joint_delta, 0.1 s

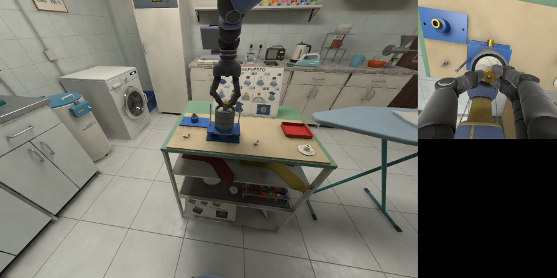R joints 151 3 -146 100 -31 52 -88, 742 -2 195, -1 -1 -100, 4 -100 1, 12, tips 0 -17 176, 15 18 177, -15 17 178. Torso joints 458. Base. Camera 139 7 465, 77 8 -63, 11 -99 0

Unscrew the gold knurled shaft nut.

R502499496500508500263489t500510496i500491497m500491497 B500500500
